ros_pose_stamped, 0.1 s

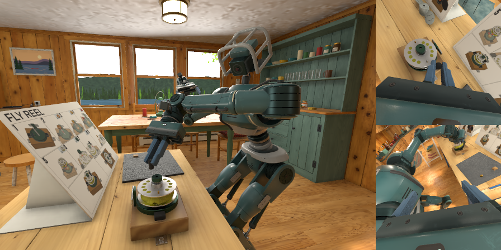R 291 -157 287, -4 90 -43, 97 -7 -23, 110. L 535 383 119, 48 53 -70, 74 -67 1, 14. Base. Camera 547 861 305, -23 -96 -18, -97 23 1
right_pose: {position: {x: 0.2905, y: -0.1567, z: 0.2870}, orientation: {x: -0.658, y: -0.529, z: -0.319, w: 0.431}}
right_gripper: {position: 0.1100}
left_pose: {position: {x: 0.5348, y: 0.3826, z: 0.1186}, orientation: {x: -0.841, y: -0.377, z: -0.356, w: 0.155}}
left_gripper: {position: 0.0143}
base: {forward: 0.0000, left: 0.0000, turn_left: 0.000}

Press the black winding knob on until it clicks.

right_pose: {position: {x: 0.2905, y: -0.1568, z: 0.2870}, orientation: {x: -0.659, y: -0.529, z: -0.318, w: 0.431}}
left_pose: {position: {x: 0.5254, y: 0.4086, z: 0.1227}, orientation: {x: -0.817, y: -0.427, z: -0.343, w: 0.181}}
left_gripper: {position: 0.0001}
base: {forward: -0.0001, left: 0.0000, turn_left: 0.000}
